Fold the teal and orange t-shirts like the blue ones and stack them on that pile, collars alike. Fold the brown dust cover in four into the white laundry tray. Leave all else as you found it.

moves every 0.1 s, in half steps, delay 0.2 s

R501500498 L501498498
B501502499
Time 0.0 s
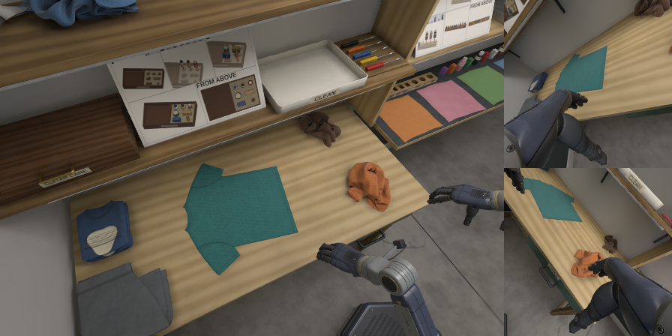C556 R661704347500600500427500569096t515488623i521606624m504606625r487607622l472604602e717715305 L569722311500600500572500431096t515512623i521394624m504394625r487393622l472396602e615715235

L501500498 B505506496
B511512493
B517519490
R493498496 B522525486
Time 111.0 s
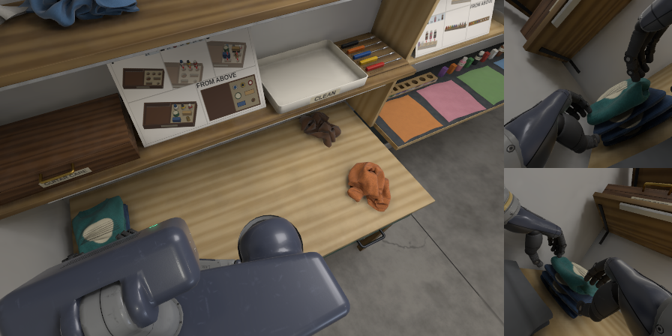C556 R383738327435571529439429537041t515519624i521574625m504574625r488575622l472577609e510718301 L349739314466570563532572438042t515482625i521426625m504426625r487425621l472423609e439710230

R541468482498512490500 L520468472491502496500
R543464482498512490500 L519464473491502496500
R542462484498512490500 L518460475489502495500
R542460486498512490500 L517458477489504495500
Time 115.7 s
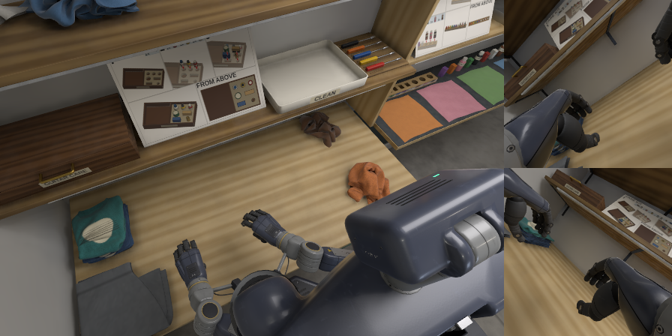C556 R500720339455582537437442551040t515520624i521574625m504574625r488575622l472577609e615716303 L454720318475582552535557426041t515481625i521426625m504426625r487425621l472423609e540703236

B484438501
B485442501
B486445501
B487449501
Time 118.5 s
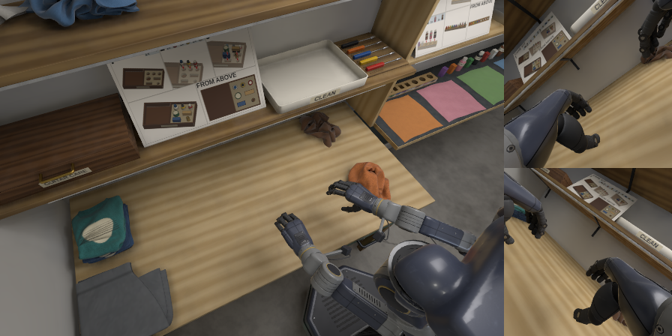C556 R576715365460586533435448556069t515505624i521589625m504589625r488590622l473589609e683716315 L532719341479586546536550421045t515483625i521423625m504423625r487423621l472421609e609703249

R552480567494504490500 L555496553487504494500
R554482564494506490500 L555496553487504494500
R559486557493506492500 L555496551487504496500
R563488550493504492500 L555498551488504497500
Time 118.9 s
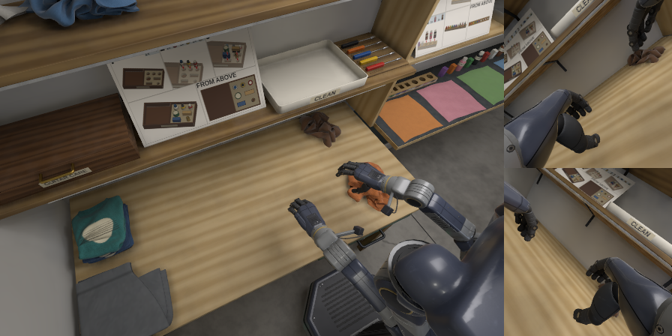C556 R587711381467590529433456560070t515505624i521589625m504589625r488590622l473589609e680717318 L544719353484591538536541416045t515483625i521423625m504423625r487423621l472421609e606707253

R565492545493504492500 L556498549489504495500
R568496539493502492500 L558498550487504494500
R572498535 L557498552489504495500
R573498533497496496500 L557500552489502495500
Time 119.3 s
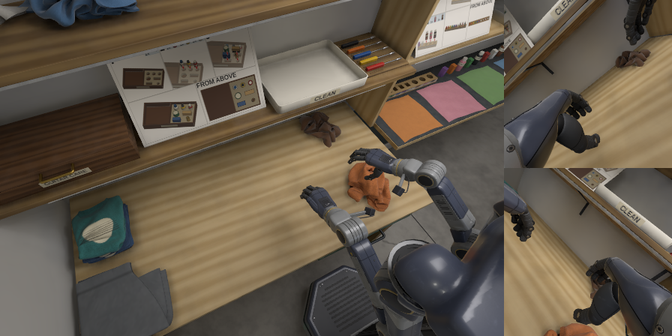C556 R598709392473593526433462564070t515505624i521589625m504589625r488590622l473589609e677717322 L555719363487594531535533412045t515483625i521423625m504423625r487423621l472421609e596713261

R574500531499494497500 L559502553489502495500
R576500532499496497500 L561502554489502495500
R577500533497496496500 L560504555489500495500
R577500533497494496500 L561508558491500496500
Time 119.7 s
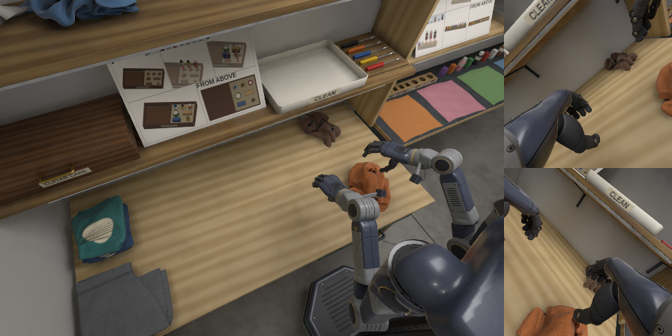C556 R614709400476594522431467564070t515505624i521589625m504589625r488590622l473589609e675717321 L568719374492597522534524409045t515483625i521423625m504423625r487423621l472421609e579717275

R577500533498494499500 L562510556491500496500
R578500531498496499500 L563512554489500495500
R579500529499496497500 L560516551489500495500e479470590
R579502529499494497500 L557518547491500496500
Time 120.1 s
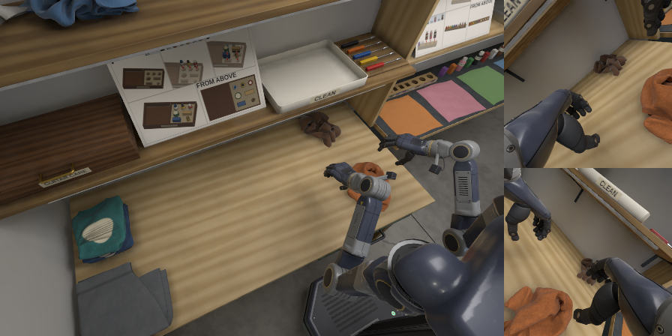C556 R633709409476595520427469561070t515505624i521589625m504589625r488590622l473589609e673718327 L583721389495599513534514407045t515483625i521423625m504423625r487423621l472421609e565715297

R581502530497494496500 L553520541491500496500
R582502528497496496500 L552522536491502496500
R583504526499496497500 L548528530493502497500
R584504525499494497500 L542534523495500497500
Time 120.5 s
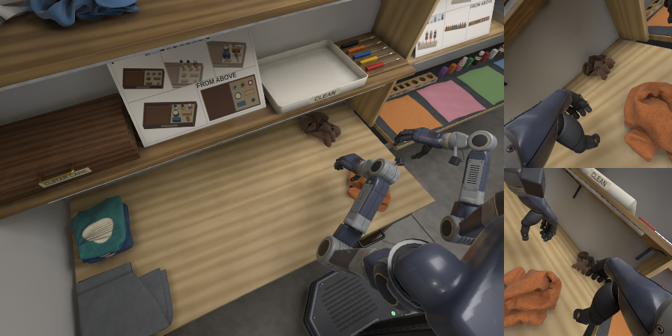C556 R648709415477596518425470559070t515505624i521589625m504589625r488590622l473589609e674717337 L594725398498600506535506407045t515483625i521423625m504423625r487423621l472421609e563709314

R578502522e532486544 L537542515
R568502519497496496500 L528550511
R554504513 L519546507
R537502507 L513532502
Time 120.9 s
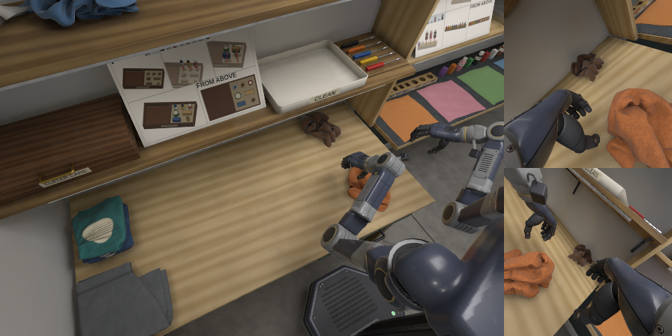C556 R669710422478596516422472556070t515505624i521589625m504589625r488590622l473589609e680715347 L605733405500600500535500406045t515483625i521423625m504423625r487423621l472421609e567706321

R519500502500498500500 L507516499
L501504498
hold
hold
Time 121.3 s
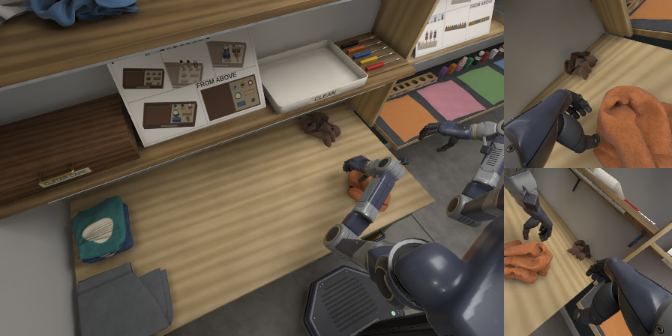C556 R678711425478597515421474555070t515505624i521589625m504589625r488590622l473589609e683713351 L609741407500600500535500406045t515483625i521423625m504423625r487423621l472421609e569706321

hold
hold
R495496496 L497498496
hold
hold
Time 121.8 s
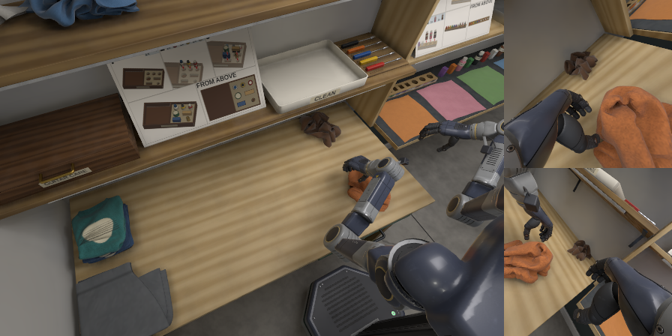C556 R678711425478597514421474555070t515505624i521589625m504589625r488590622l473589609e683713351 L609741407500600500535500406045t515483625i521423625m504423625r487423621l472421609e569706321

hold
hold
L499506497
L499514497
L499522497
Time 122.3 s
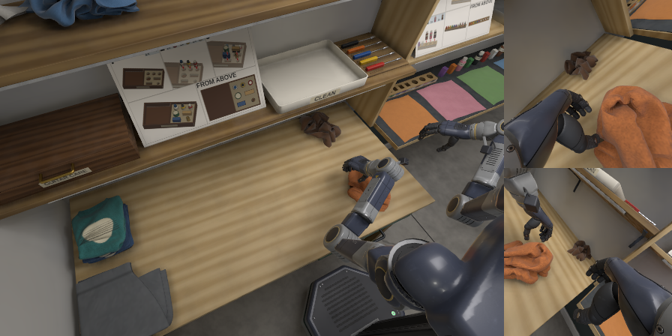C556 R677711424478597514421474555070t515505624i521589625m504589625r488590622l473589609e683713351 L608741407500600500535500406045t515483625i521423625m504423625r487423621l472421609e569706321

L500528500
L500534500
L500536500
L497534501498500499500
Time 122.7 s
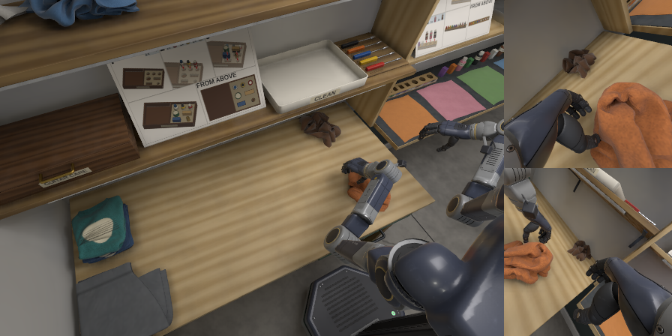C556 R677711424478597514421474555070t515505624i521589625m504589625r488590622l473589609e683713351 L608746407500600500535500406045t515483625i521423625m504423625r487423621l472421609e569707320

L497530501
L500522500
L501516498
hold
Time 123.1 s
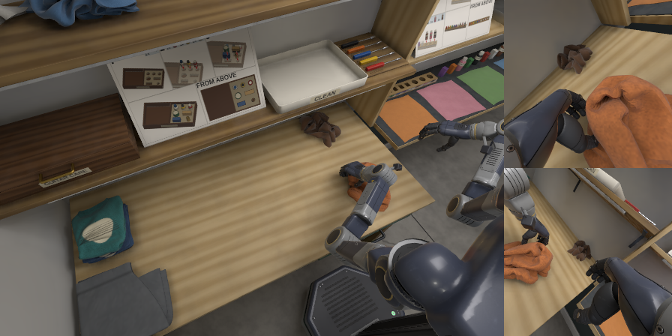C556 R677711424478597514421474555070t515505624i521589625m504589625r488590622l473589609e683713351 L608754408500600499534499406045t515483625i521423625m504423625r487423621l472421609e570707319

L499500497
hold
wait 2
Lt501500499
Lt500494499i500505500m500505500r500505500l500506500
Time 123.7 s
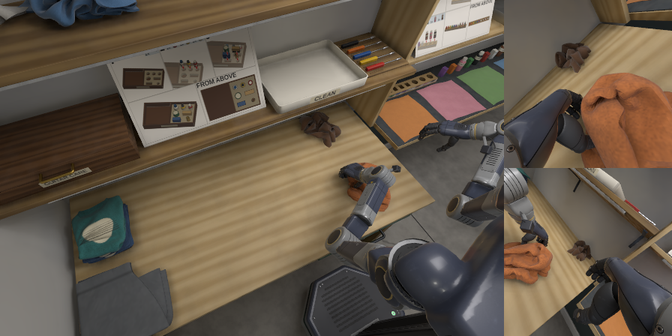C556 R677711424478597514421474555070t515505624i521589625m504589625r488590622l473589609e683713351 L608756408500600499534499406045t515483625i521423625m504423625r487423621l472421609e570707319

Lt500494500
L500500496t500496500i500505500m500505500r500505500l500506500
L500500496502500501500t500497500i500505500m500505500r500505500l500506500
L500498496t500496500i500505500m500505500r500505500l500506500
L501498494i500505500m500505500r500505500l500505500
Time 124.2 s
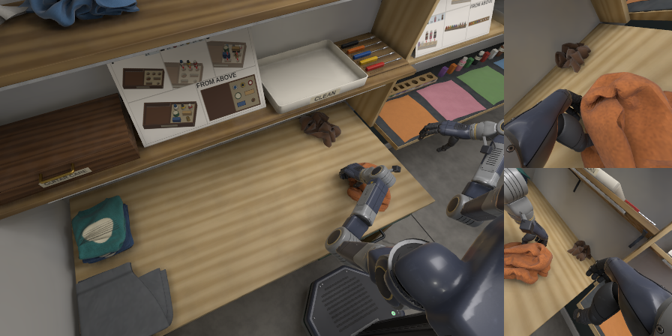C556 R677711424478597514421474555070t515505624i521589625m504589625r488590622l473589609e683713351 L608756407500600499535499406034t515478624i521429625m504428625r487428621l472427609e570707319

Lt500496500i500505500m500505500r500505500l500505500
L500500496t500496500i500505500m500505500r500505500l500505500
L500500496t500496500i500505500m500505500r500505500l500505500
L501500494t500496500i500506500m500505500r500505500l500505500
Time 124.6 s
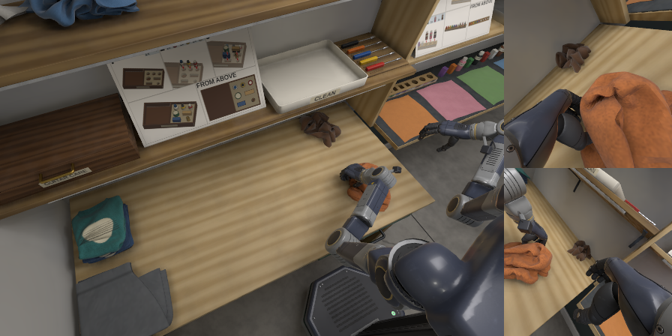C556 R677711424478597514421474555070t515505624i521589625m504589625r488590622l473589609e683713351 L609756407500600500535500406024t515474624i521435626m504435625r487435621l472434609e570708318

Lt500495500i500506500m500505500r500505500l500505500
L500498496t500495500i500506500m500505500r500505500l501505500
L500498496t500495500i500507500m500505500r500505500l501505500
Lt500495500i500507499m500505500r501505500l500505500
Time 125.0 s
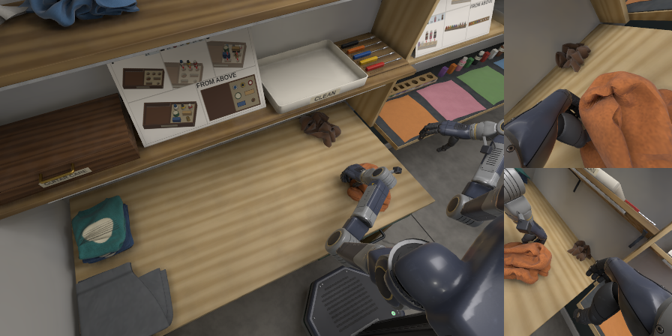C556 R677711424478597514421474555070t515505624i521589625m504589625r488590622l473589609e683713351 L609756406500600500535500406013t515469624i521441626m504441625r487441621l472441609e570708318

Lt500494500i500508499m500505500r501505500l500505500
L499498497503500499500t500494500i500507499m500505500r500505500l500505500
Lt500493499i499507498m500506499r500505500l500505500
L499500497500500500500t500492499m500506499r500505500
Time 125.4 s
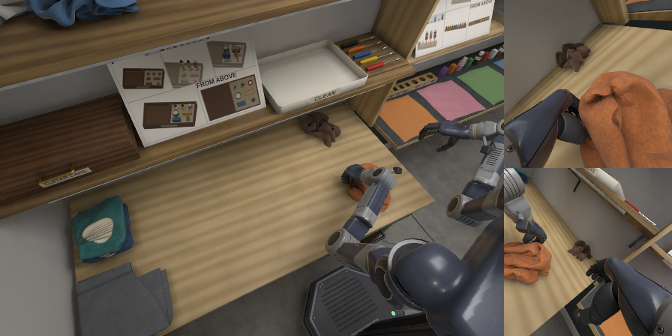C556 R677711424478597514421474555070t515505624i521589625m504589625r488590622l473589609e683713351 L609756406500600500535500406004t515465625i522447626m504446626r488447622l472447609e570708318

Lt501489497i499507498m500503499
Lt503474490i498515494m501506496
Lt505462481i497523490m501510494
Lt506458477i497524488m501512493
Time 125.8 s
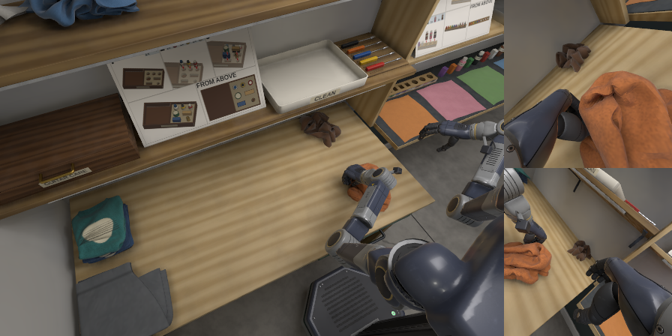C556 R677711424478597514421474555070t515505624i521589625m504589625r488590622l473589609e683713351 L609756406500600500535500406000t515464626i521448626m503450626r488453622l472451609e570708317

Lt506458478
hold
hold
L499486497
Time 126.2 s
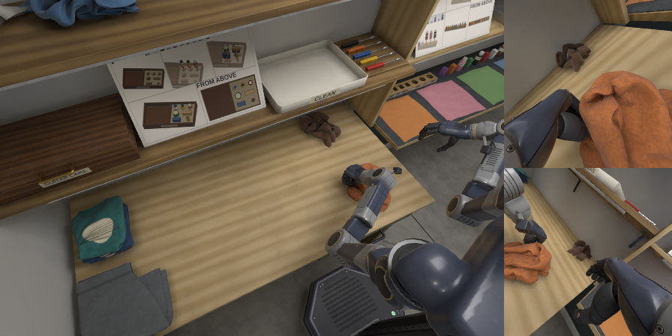C556 R677711424478597514421474555070t515505624i521589625m504589625r488590622l473589609e683713351 L609756406500600500535500406000t515462625i522448626m503450626r488453622l472452609e570708317

L498472495502502501500
L495456491504504502500e487498498
L493444488504504502500
L492432489504504500500
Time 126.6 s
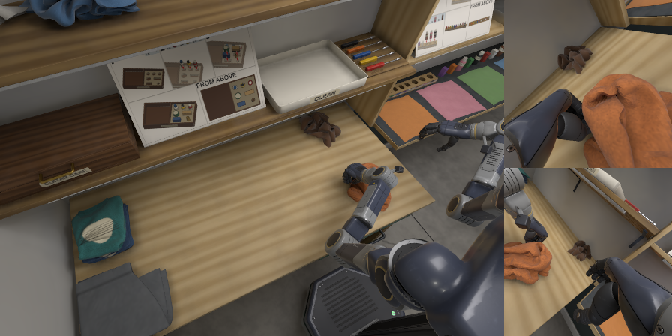C556 R677711424478597514421474555070t515505624i521589625m504589625r488590622l473589609e683713351 L609753406500600501534501406000t515462625i522448626m503450626r488453622l472452609e570708317

L492428489506506501500
L492426489510508503500
L491426487514510502500
L489428486516514503500
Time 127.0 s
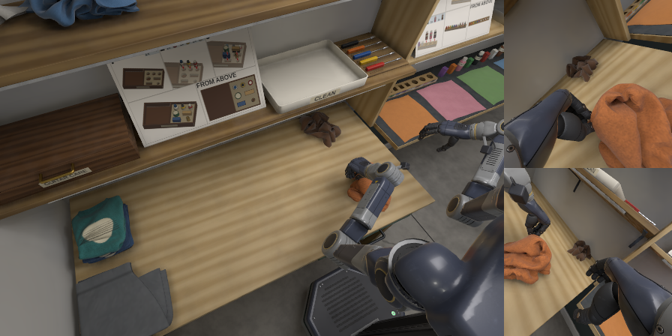C556 R677711424478597514421474555070t515505624i521589625m504589625r488590622l473589609e683713351 L607737404499600506530506405000t515462625i522448626m503450626r488453622l472452609e567708316

L489428486518516504500
L489428486521516503500e483504485
L489428486521516503500
L486428487521514503500
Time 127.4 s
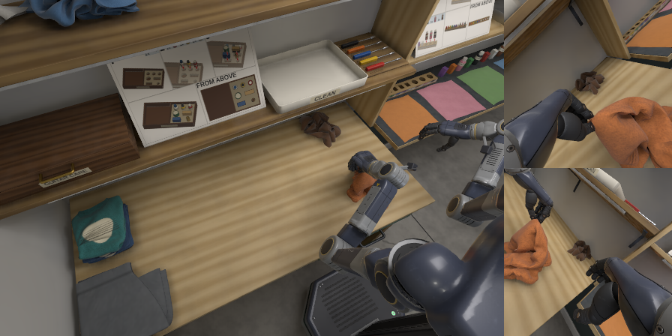C556 R677711424478597514421474555070t515505624i521589625m504589625r488590622l473589609e683713351 L605721402497598519519519404000t516462625i522448626m503450626r488453622l472452609e565710313

L486428487519514502500
L488432488519514502500
L487440489517512502500
L489456490513510502500
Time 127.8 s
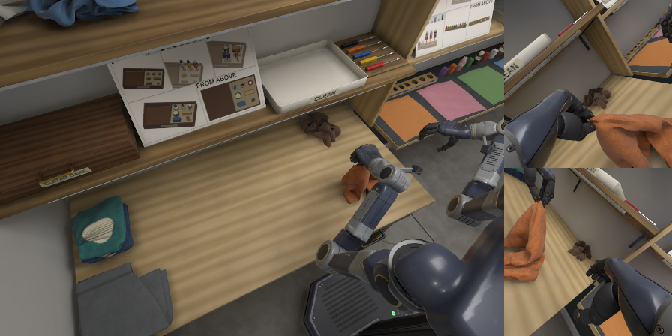C556 R677711424478597514421474555070t515505624i521589625m504589625r488590622l473589609e683713351 L602705400498594534508534406000t516462625i522448626m503450626r488453622l472452609e562710310

L493468492508508502500
L497482496504504500500
hold
hold
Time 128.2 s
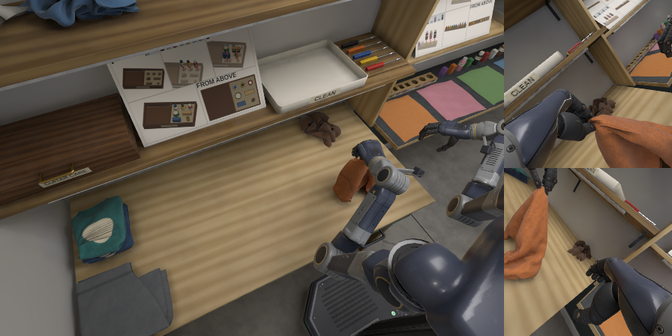C556 R677711424478597514421474555070t515505624i521589625m504589625r488590622l473589609e683713351 L601697399500591541501542409000t516462625i522448626m503450625r488453622l472452609e560711308

hold
hold
hold
hold
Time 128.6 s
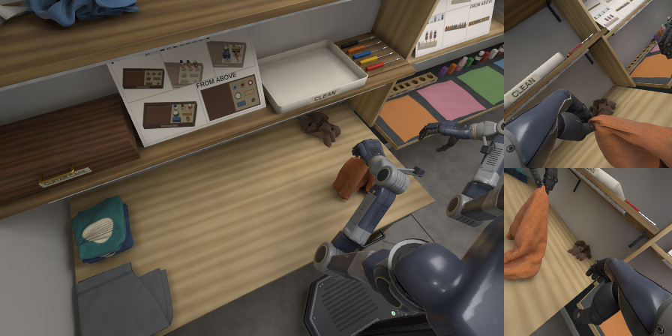C556 R677711424478597514421474555070t515505624i521589625m504589625r488590622l473589609e683713351 L601696399500591542501542409000t516462625i522448626m503450625r488453622l472452609e560710308

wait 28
L498496495
L495486493504502500500
L490472493509506500500
L486454489514510498500
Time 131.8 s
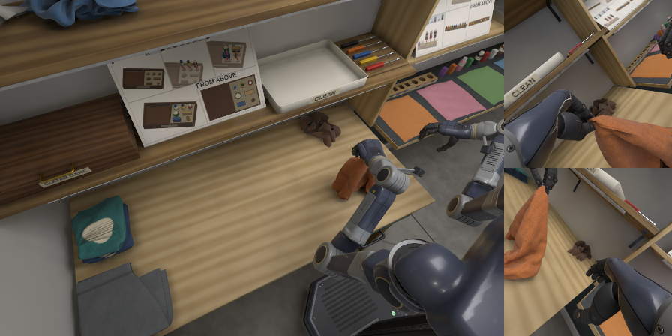C556 R677711424478597514421474555070t515505624i521589625m504589625r488590622l473589609e683713351 L601696399500591542501542409000t515460625i522448626m503452625r488453622l472452609e560710308

L482440487517512497500e482498491
L480430486521514497500e477496493
L480424486524516496500
L478420485524516496500
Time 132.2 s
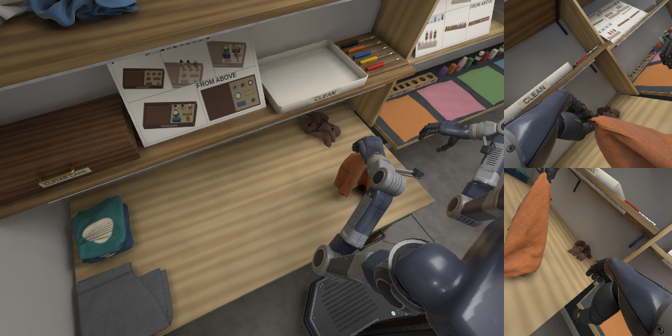C556 R677711424478597514421474555070t515505624i521589625m504589625r488590622l473589609e683713351 L598687398504586551495551414000t515460625i522448626m503452625r488453622l472452609e558710306

L480420486524516496500
L482422487524516496500
L482420487524516496500
L484420488522516495500
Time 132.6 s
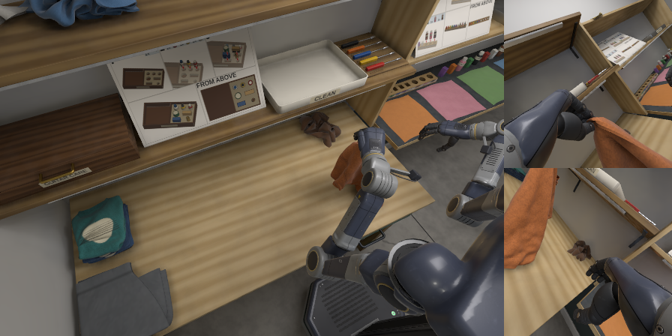C556 R677711424478597514421474555070t515505624i521589625m504589625r488590622l473589609e683713351 L595671396512577563488564424000t515460625i522448626m503452625r488453622l472452609e553709306

L486420489520514494500
L485420490521514492500e461472517
L486420491520514492500e461468517
L486420491520512492500e466468519
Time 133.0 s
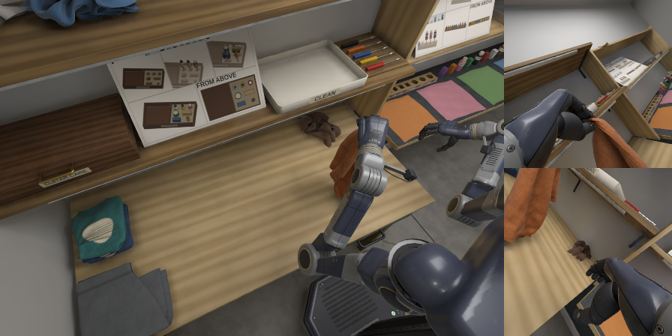C556 R677711424478597514421474555070t515505624i521589625m504589625r488590622l473589609e683713351 L591651394523563574481577440000t515460625i522448626m503452625r488453622l472452609e546705309

L486420491520512492500e471468519
L488420492518514491500
L490420493517514493500
L492426494517510493500
